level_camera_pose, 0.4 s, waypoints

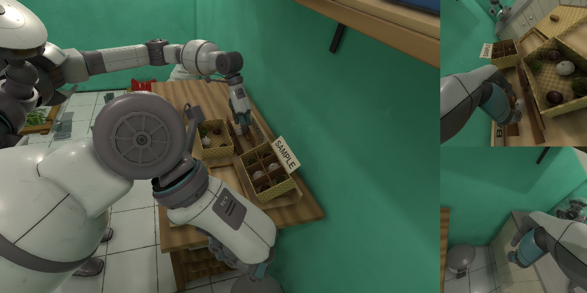R 41 375 155, 0 100 0, 89 0 -46, 4, tips 21 40 153, 24 76 154, 9 54 93. L 118 587 790, 15 99 8, -40 -1 92, 25, tips 21 -27 153, 22 -90 155, 9 -54 93. Base. Camera 649, 4 67 74, 100 -6 0
R510594289500600500589500454004t500500500i500500500m500500500 L529647447515599508460499592025t500500500i500500500m500500500 B500500500

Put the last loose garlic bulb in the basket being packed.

L529653447515599507460499592025m500500499
